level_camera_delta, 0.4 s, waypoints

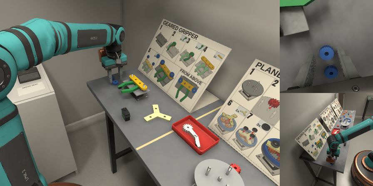R -105 532 812, 0 100 0, -84 0 -54, 42. Camera 568, 2 61 79, 100 -3 0

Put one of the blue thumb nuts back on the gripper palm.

R499520501500500500500
